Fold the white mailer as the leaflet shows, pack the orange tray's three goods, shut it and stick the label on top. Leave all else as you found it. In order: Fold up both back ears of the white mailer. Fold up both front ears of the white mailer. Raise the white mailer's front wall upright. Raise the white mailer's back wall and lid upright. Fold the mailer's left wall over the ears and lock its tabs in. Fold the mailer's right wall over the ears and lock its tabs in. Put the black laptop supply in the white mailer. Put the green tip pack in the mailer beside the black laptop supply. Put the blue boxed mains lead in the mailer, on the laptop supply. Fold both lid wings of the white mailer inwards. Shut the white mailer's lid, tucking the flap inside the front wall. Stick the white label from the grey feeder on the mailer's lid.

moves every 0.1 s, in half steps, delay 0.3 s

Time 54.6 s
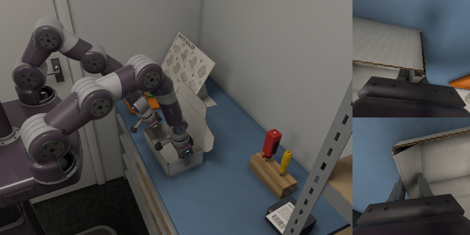C539 R510727461514598514452495587034e478608435 L485736511537591519453500588014e426626490

hold
R501502496500500498492
R505510489501500488500
R508520483502502476490
R505526489504502472497
R503532486507502471500
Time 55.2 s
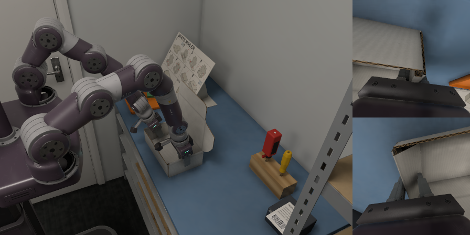C539 R511727461515598514452495587033e478608435 L485736511537591519453500588014e426626490

R498528491510500476475
R496516493507500487500e416554439
hold
R493498494500500498500
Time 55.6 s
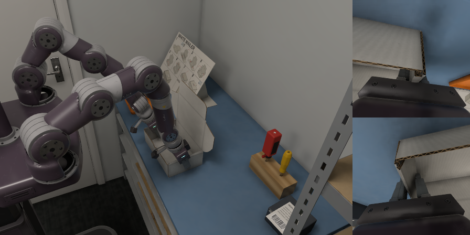C539 R512732459533593518452500588025e478612437 L485736511537591519453500588014e427626490

Re364582398
Re395570422
Re408568429
Re408568429
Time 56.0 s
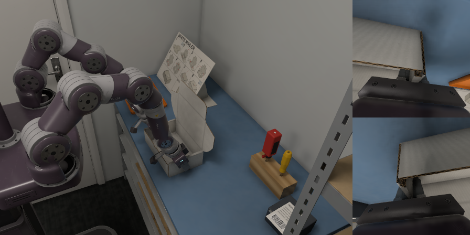C539 R512734459538590520452500588013e469618431 L485736511537591519454500589014e426626490

Re408568429
Re406568429
Re406568429
Re406568429
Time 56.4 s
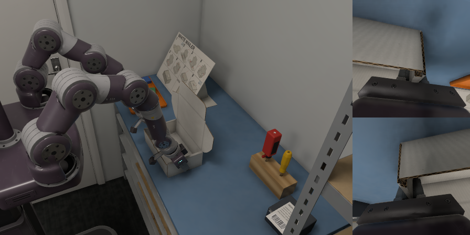C539 R512734458539590520453501588013e468618430 L485736511537591519454500589014e426626490

Re406568429
Re406568429
R498498501
hold
R498502501502498500506
R498518501
R498530501
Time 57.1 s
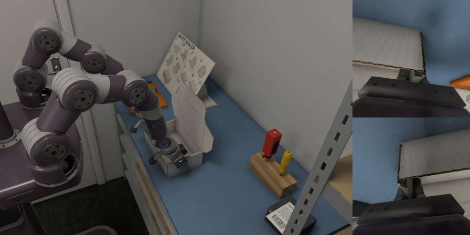C539 R512734458539590520453501588013e468618430 L485736511537591519454500589014e426626490

R498530501
R498526501
hold
R500524502
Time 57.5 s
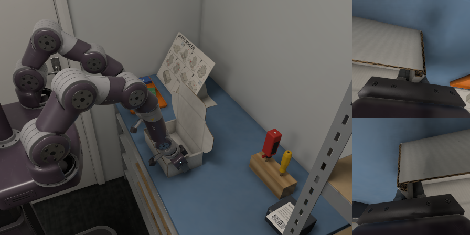C539 R512735458539590521453500588014e468620430 L485736511537591519454500589014e427626490

R500524502
R500526502500498498500
hold
R500524502
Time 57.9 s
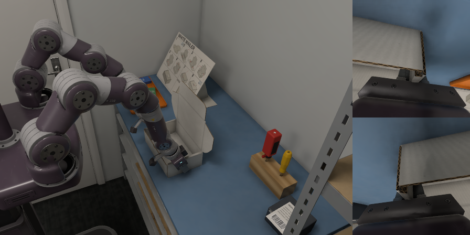C539 R511736458538590520453500588014e468621430 L485736511537591519454500589014e427626490

R500526502
hold
hold
hold
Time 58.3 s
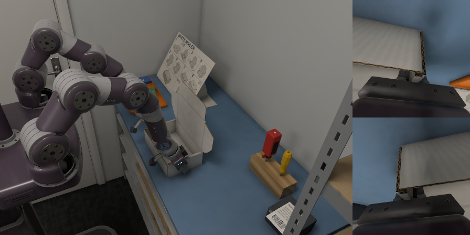C539 R511737458538590520453500588014e468621430 L485736511537591519454500589014e427626490

hold
R500526502501498496510 L503512505503500497510
R500526502501498496503 L503512505503500497503
L503514505
L503520505
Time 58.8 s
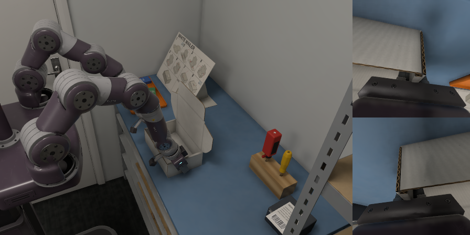C539 R511737458537591520453500588014e469621430 L485736511537591519454500589015e427626490

L501524504
R502526500 L501526504
R502528500
L503528505
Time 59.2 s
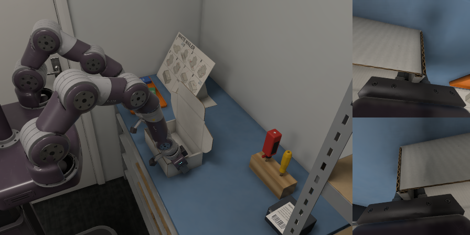C539 R511737458536591520452500588017e469621430 L485736511538591519454500589017e426627490

L503528505
hold
hold
R502514500504500493513 L503514505503500497513
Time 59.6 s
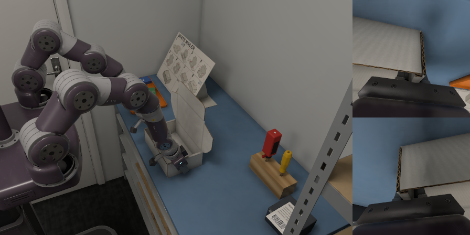C539 R511737458536591520452500588017e469621430 L485736511537591519454500589017e427626490

R503498503504500493518 L503502505502500499518
R501484502505498495500 L503488505499500506500
R501470504509496498500 L501474502493500513500
R498456501508498502500e485470478 L494458499492498517500e538462515
R489446495501500506500 L487450493492498517500
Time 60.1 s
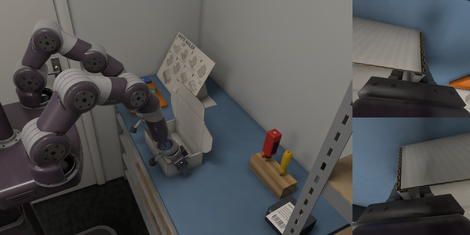C539 R511737458536591520452500588035e468620430 L484736511536592519454500589035e427625490

R486440491494500509500 L484444488490500518500
R486440491491500510500 L481446492490500516500
R488446491491500510500 L483454494492500515500
R493464484492500508500 L484466498493502511500
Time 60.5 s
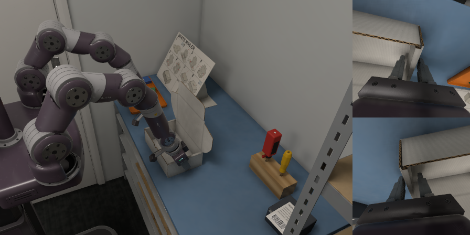C539 R511728458533591523451496587035e465614426 L484729511525596514453499588035e434614493

R499478477495502505500 L485476503496502507500
R502484474495502505500 L484480507496500507500
R504484474495500505500 L484480507
R504484474495500505500 L486480507497500505500
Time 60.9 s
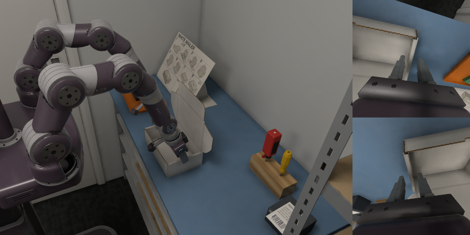C539 R508717456527594519451497587035e464602425 L481719510516598508454500589035e434605494

R504482474495500505500 L484482507497500505500
R502484476495500505500 L484482507499500506500
R500484475495502505504 L484480507499500506503
R506478446492502506500 L470474524
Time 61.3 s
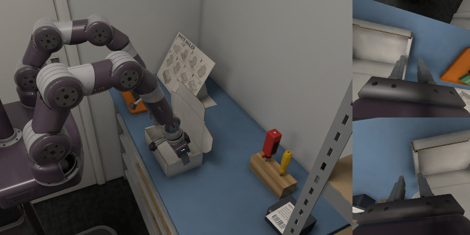C539 R509714450524596515451498587035e465599422 L478715512512599506454500589035e433601495

R518468404487502513500 L445466551497500503500
R524464382486500517500 L430460564497500503500
R523464384488500518500 L430462564499500504500
R517474411491500514500 L447472549
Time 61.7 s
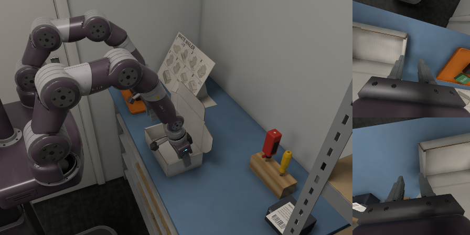C539 R511710443520597511452500588039e465596418 L474710515508600505454500589038e430597497

R510486449494500509500 L471484528500498502503
R505494479 L487494513
L495498505501500502500
hold
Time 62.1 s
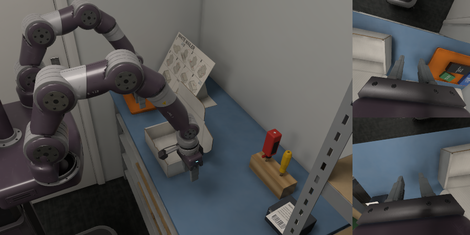C539 R515703421508600504452501588039e469591406 L461703527507600503454500589038e421590504

hold
hold
hold
hold
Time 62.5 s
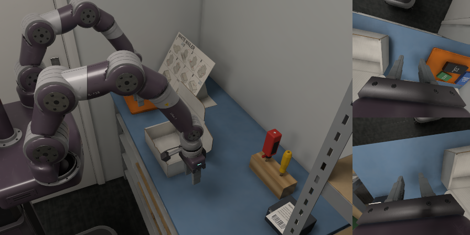C539 R516702418507600502452501588039e469591405 L459702529506600503454500589041e420589504

L496500501
L494498501
L494498499
hold
hold
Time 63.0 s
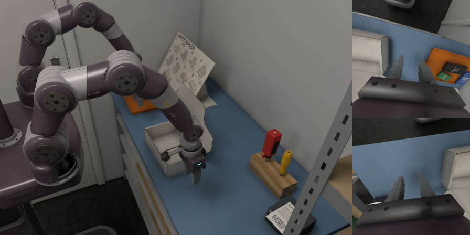C539 R516702418507600502452502588039e469591405 L459702529505600503453499588041e420589504

hold
B503504500
B510513500
B519524499
B524529499
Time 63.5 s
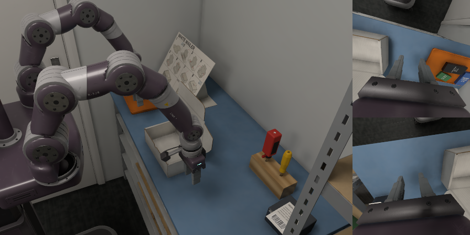C539 R516702418507600502452502588039e469591405 L459702529505600504453499588041e420589504

B521527500
B513517500
R496498489500502500500
hold
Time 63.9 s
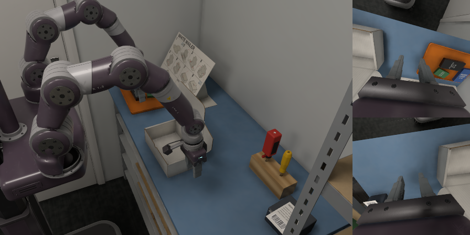C539 R518702428507600502452501588039e472591416 L461702539506600504454499589041e422589515

R496498483
hold
hold
hold
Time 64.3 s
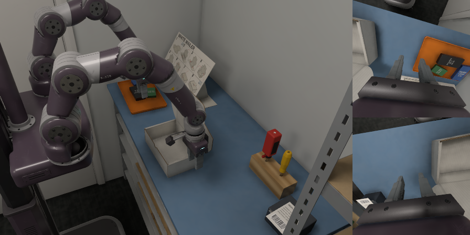C539 R519702434507600501453502588039e472591421 L462702545506600503454500589041e423589520

hold
hold
hold
L497498503500496500506
